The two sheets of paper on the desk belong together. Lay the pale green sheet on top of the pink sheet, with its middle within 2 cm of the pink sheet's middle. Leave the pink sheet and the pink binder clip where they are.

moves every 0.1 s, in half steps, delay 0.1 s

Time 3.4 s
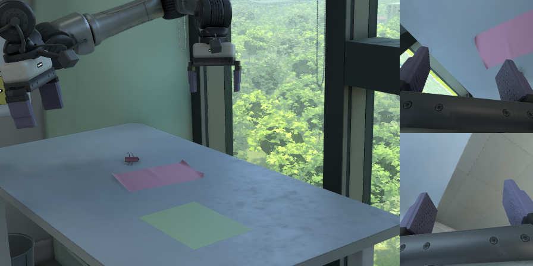C514 R425567551516599506472510405094e342547532 L508576642498599483402501518094e484526727

hold
B500495500
B500484500
B500468500
B500454500
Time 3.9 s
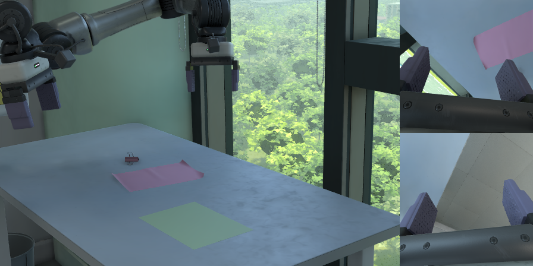C514 R423567549516598506472510405094e340547531 L506576640499599483402502518094e482526726

B500445500
B499442500
B499445500
B500453500
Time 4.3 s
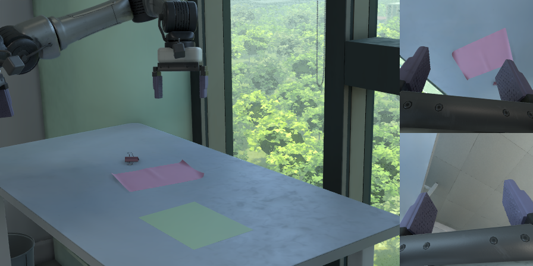C514 R403567535516599506472510405094e322547518 L486576626498599483402501518094e464526713

B500465500
B500481500
hold
hold
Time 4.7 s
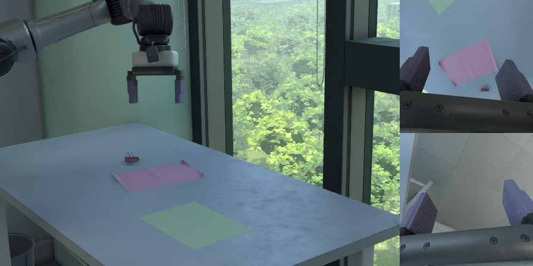C514 R392567527516599506472510405094e309547509 L475577618498599483402501518094e451526704

hold
hold
hold
hold
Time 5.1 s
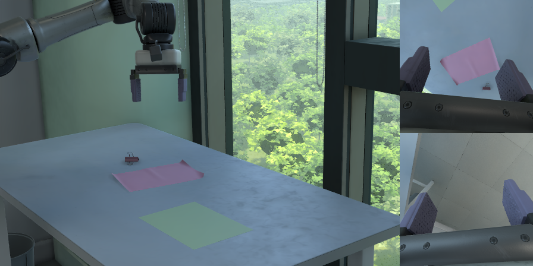C514 R393567528516599506472510405094e310547509 L476576619498599483402501518094e452526705

hold
hold
hold
hold
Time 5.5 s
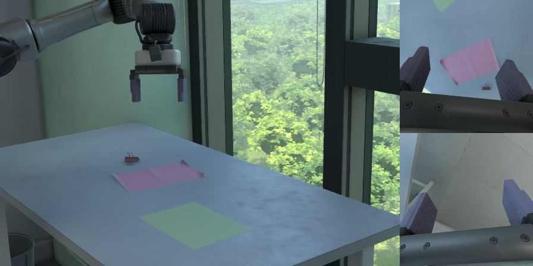C514 R393567528516599506472510405094e310547509 L476576619498599483402501518094e452526704

L496512483496500501460
L495526465492500501460
L492542444488500502460
L490554430483500504500
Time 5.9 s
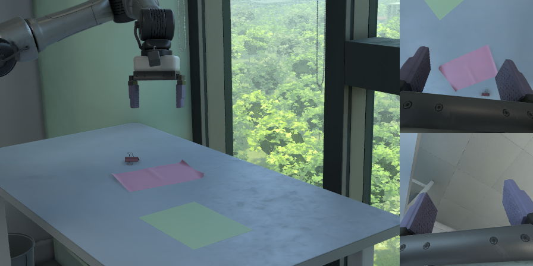C514 R393567528516599506472510405094e310547509 L475580614498598480402501518088e452525702

L489568424481500503460
L489576422479498503461
L489582424479498503500
L488584430479500503500
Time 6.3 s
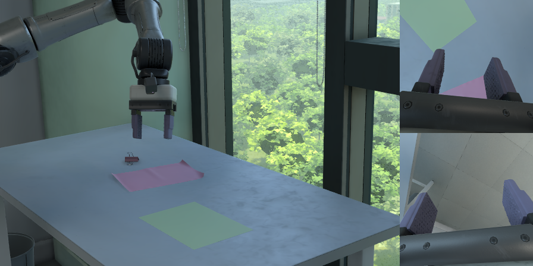C514 R393567528516599506472510405094e310547509 L472595598495594467401501517052e456523690

L491590436479500503500
L492594446479500503500
L494590459483500504500
L494582469488500502500e513532449
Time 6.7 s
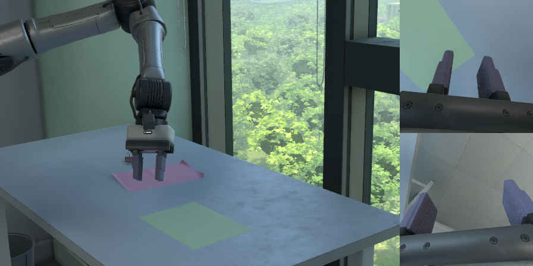C514 R393567528516599506472510405094e310547509 L470616584492588454401500517036e462530673

L499564480e507514451
L499546490e503506462
L501522496e501502478
L500508500e499496490
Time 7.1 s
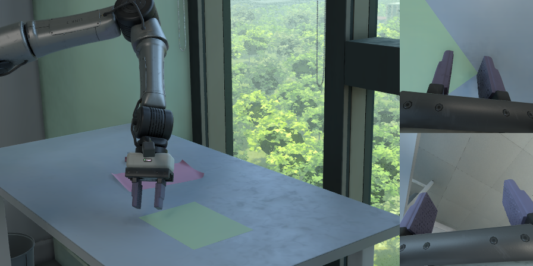C514 R393567528516599506472510405094e310547509 L469626582491587451401500517036e463533666

hold
hold
hold
hold
L500508500
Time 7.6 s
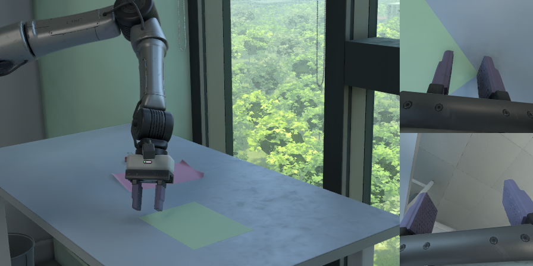C514 R393567528516599506472510405094e310547509 L469627582492587451401500517036e463532664

L502520502498498500500
L502526502
L500526502
L500522500
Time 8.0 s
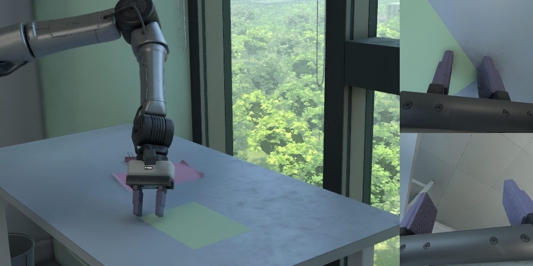C514 R393567528516599506472510405094e310547509 L470631582492586450401500516036e463534664

L500524500
L498520502
L495514503
L495510503502500502490
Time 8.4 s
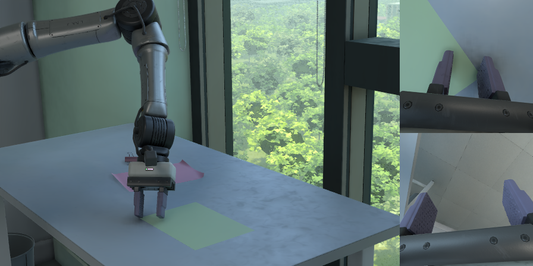C514 R393567528516599506472510405094e310547509 L470631581492586450401501516036e463534663

L495508503502500502490
L495508503502500500490
hold
hold
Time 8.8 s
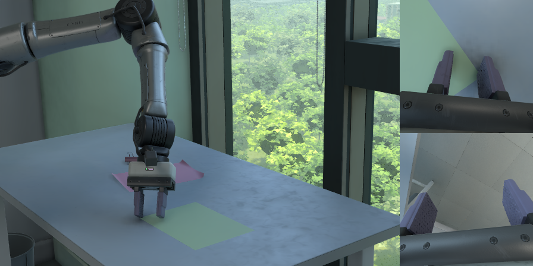C514 R393567528516599506472510405094e310547509 L470630581492586450401501516029e463534662

L495508503500500502490
L495508503500500502490
L495508503502500500490
L495510503502500500492
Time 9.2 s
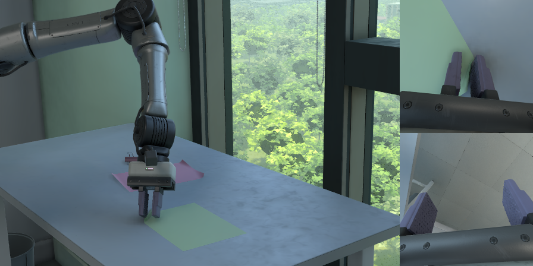C514 R393567528516599506472510405094e310547509 L470630581492586450401500516012e463534663

L496510501500500500494
L495508503
hold
hold
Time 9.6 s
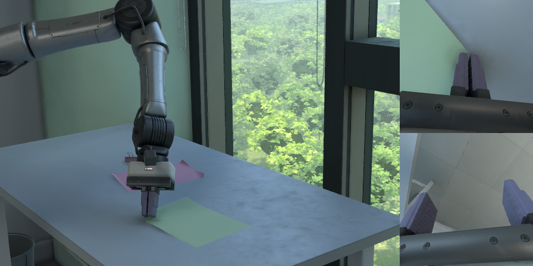C514 R393567528516599506472510405094e310547509 L470630581493586450401501516002e463534663

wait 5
L497510504
hold
hold
L497508504
hold
hold
hold
hold
L497510504
hold
L497508504
hold
hold
hold
L497510504
hold
L497508504
hold
hold
hold
L497510504
hold
L497508504
hold
hold
hold
L497510504
hold
hold
L497508504
hold
hold
hold
hold
L499486504
L503462505
L511436508502490502500
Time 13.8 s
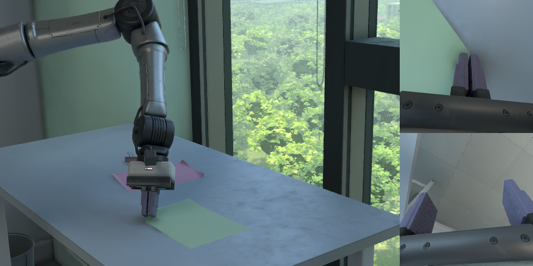C514 R393567528516599506472510405094e310547509 L470630582492586450401500516002e463533663

L518422513502478502500
L519414521502470500500
L520416529502464500500
L519422539502462500500
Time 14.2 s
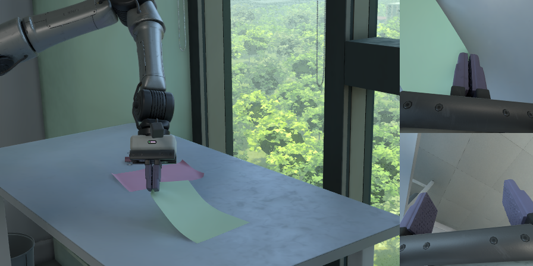C514 R393567528516598506472510405094e310547509 L473614584498587450400500503002e459520668

L516428545502462500500
L515434551502462500500
L514440555502462500500
L512444558502462500500
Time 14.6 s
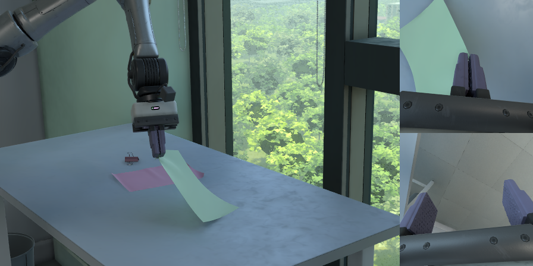C514 R393567528516599506472510405094e310547509 L477598594512587452403499475002e450501670

L511450562502462500500
L509454566502462500500
L506458572502462500500
L505462578502464500500
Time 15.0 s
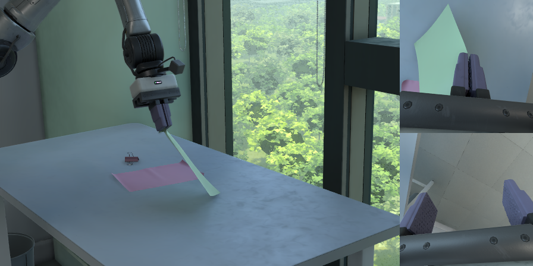C514 R393567528516599506472510405094e310547509 L480586609526587459416499446002e435483672

L504468583502464500500e453464532
L501472589502462502500e458474551
L496476596502462502500e459482561
L493482602504464501500e457486562
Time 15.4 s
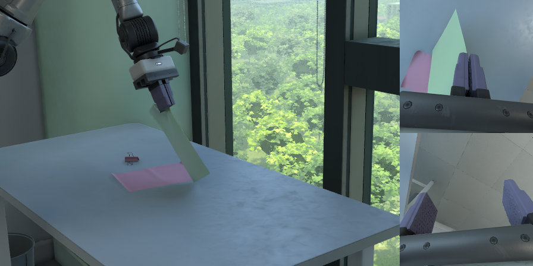C514 R393567528516599506472510405094e310547509 L480579627535588468434499425002e425477682

L491490604504466501500e459492563
L489496593502472500500e463496557
L489500579502478500500e470502554
L491502559502484500500e478510551
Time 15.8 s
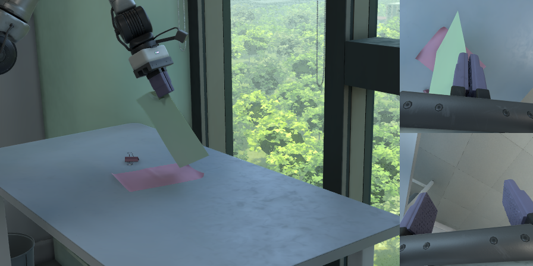C514 R393567528516599506472510405094e310547509 L479577648541588478452500412002e417476696

L494504540500490500500e487514547
L497502520500494500500e494510527
L499500506
L500500500
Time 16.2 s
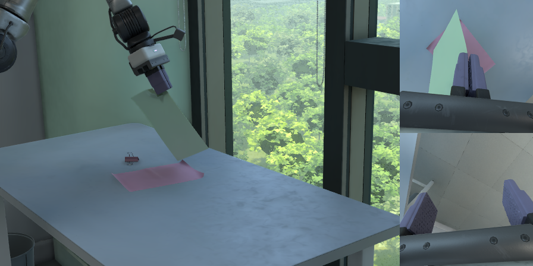C514 R393567528516599506472510405094e310547509 L478577655542589481459500409002e415478702

hold
hold
hold
L492512489e510506503
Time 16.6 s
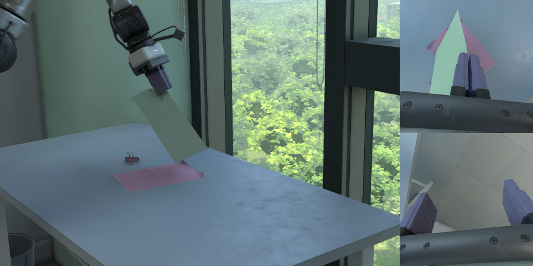C514 R393567528516599506472510405094e310547509 L478577655542589481459500409002e416478702

L481524477e522522513
L475538466e537548536
L473548462e552578558
L472562460e569598556
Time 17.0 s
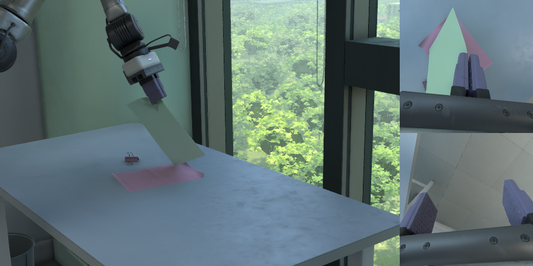C514 R393567528516599506472510405094e310547509 L474583650542589481459500409002e420483705

L470572459
L469582461
L473584464
L474586468
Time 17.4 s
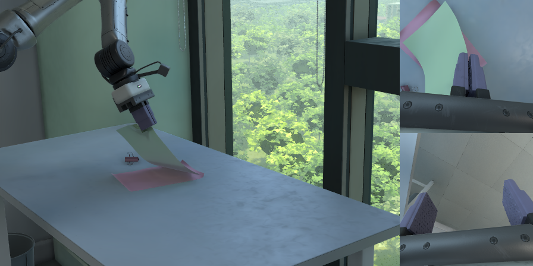C514 R393567528516599506472510405094e310547509 L467599642542589481459500409002e435504713

L478586471
L480586473
L481580475498500498500
L484570482
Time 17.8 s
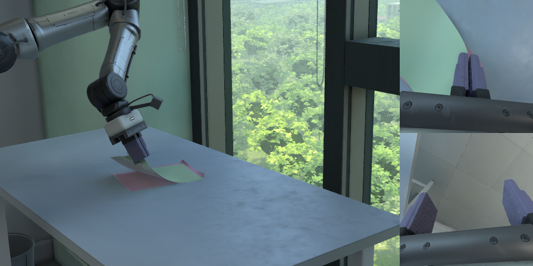C514 R393567528516599506472510405094e310547509 L462619635543588481459500409002e449536713

L490558488500500500500
L495542495
L498528498
L500516500
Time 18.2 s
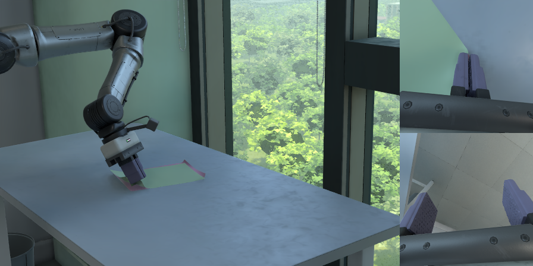C514 R393567528516599506472510405094e310547509 L460629633543588481459500409002e451549713

L500506500
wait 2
L500498498500500500513
hold
L499500496
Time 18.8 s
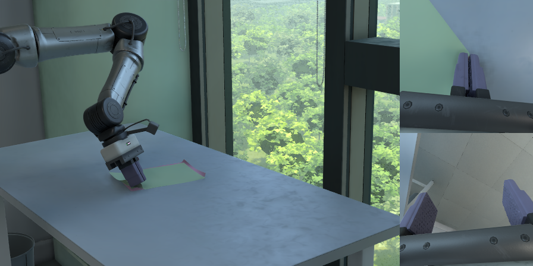C514 R393567528516599506472510405094e310547509 L461630633543588481459500409002e451549713

L497498493
L497496493
L497494495
L499486496500504500500
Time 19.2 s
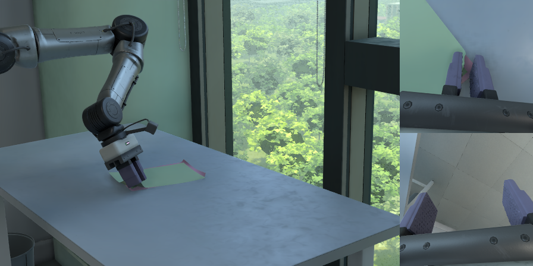C514 R393567528516599506472510405094e310547509 L460629632543588481459500409015e451551713

L499472496500508500540
L499456496500514500540
L497444492500518500540e496426497
L494432485500522500540e492422497
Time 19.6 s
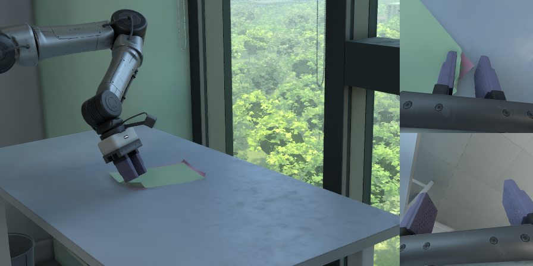C514 R393567528516599506472510405094e310547509 L459624631542588478453500411032e450545713

L489424476500526500540
L488428470500528500540
L485440467500526500534
L486456472500520500500
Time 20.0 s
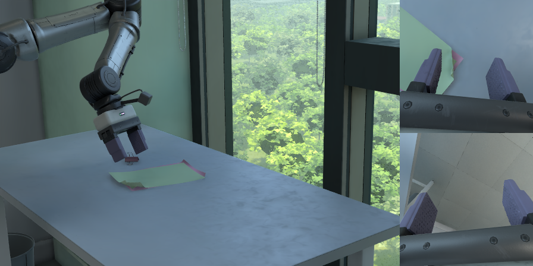C514 R393567528516599506472510405094e310547509 L458609627537588471438501421068e448531713

L489470476500514500500
L494484485
hold
L500500500
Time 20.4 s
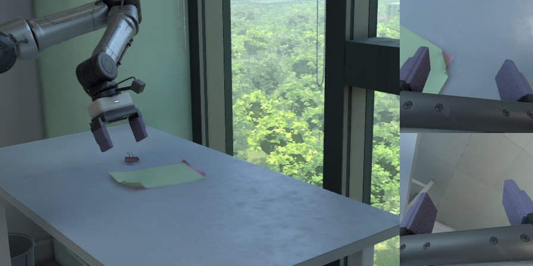C514 R393567528516599506472510405094e310547509 L455601622534588468430501428093e448530712

hold
hold
hold
hold
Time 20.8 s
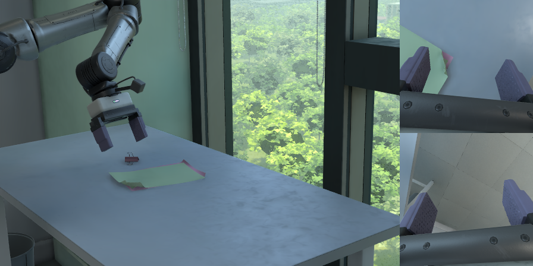C514 R393567528516599506472510405094e310547509 L455601622534588467430501428093e448530712

hold
hold
hold
hold
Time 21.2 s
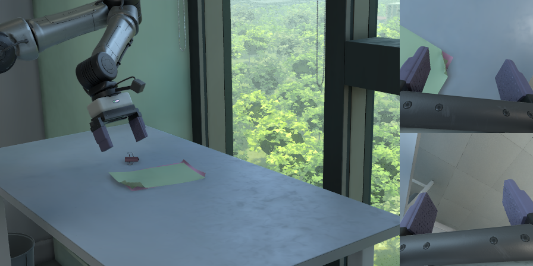C514 R393567528516599506472510405094e310547509 L455601622534588467430501428093e448530712

done
